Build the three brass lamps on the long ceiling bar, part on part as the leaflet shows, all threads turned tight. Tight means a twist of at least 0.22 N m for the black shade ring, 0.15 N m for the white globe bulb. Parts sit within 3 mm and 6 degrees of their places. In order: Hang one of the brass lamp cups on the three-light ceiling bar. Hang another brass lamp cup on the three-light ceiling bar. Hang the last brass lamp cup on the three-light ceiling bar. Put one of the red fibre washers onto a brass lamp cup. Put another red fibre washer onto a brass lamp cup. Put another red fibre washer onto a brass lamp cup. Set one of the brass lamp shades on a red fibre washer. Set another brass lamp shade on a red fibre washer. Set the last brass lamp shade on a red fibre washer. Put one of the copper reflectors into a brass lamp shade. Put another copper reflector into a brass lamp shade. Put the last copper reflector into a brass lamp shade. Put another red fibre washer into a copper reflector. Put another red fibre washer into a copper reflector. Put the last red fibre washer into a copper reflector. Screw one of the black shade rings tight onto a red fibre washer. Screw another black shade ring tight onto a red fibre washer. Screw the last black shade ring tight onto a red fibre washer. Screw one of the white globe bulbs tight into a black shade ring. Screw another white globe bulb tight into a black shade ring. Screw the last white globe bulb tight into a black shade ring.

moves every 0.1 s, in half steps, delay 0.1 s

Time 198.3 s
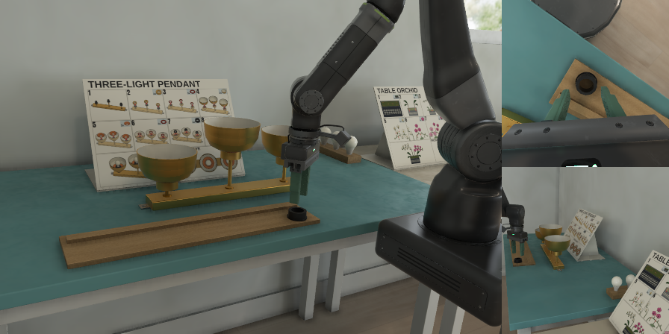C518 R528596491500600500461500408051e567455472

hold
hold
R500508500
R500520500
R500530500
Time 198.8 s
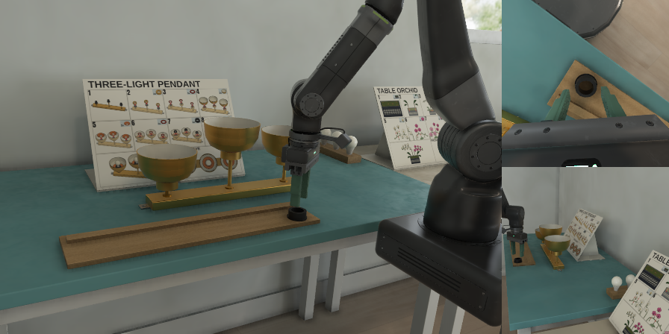C518 R528597491500600500461500408051e566456472

R501532498
R501526498
R500518500500500500495
R502508501
R502502501
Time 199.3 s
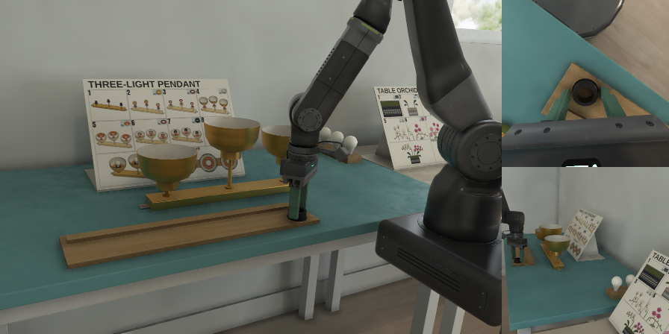C518 R527605490500600500461500408051e558460472

R502498501499500502495
hold
R502500501500500500495
hold
hold
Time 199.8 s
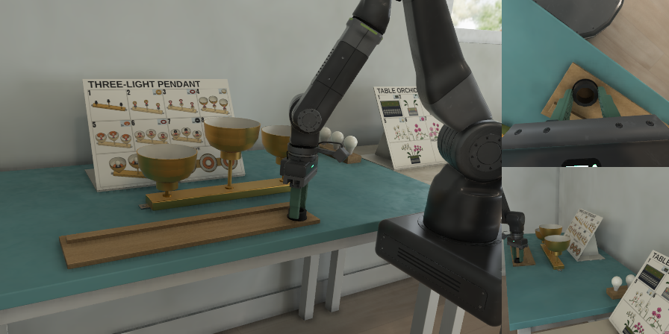C518 R528605490500600500461500408040e557460473

R502496501
R502480501500496500500
R501458506502490501500
R502438521500472500500
R501426536500452500500
R500424547500436500500
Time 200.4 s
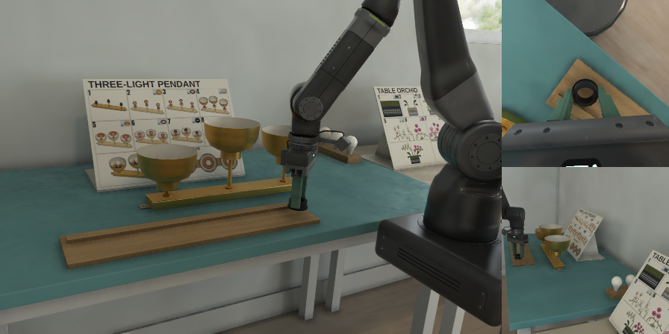C518 R527597492500600500471500404040e566456473

R499426552500428500500
R499426554500424500500
R498426556501422498500
R500428557503422500500
R498430556502422501500
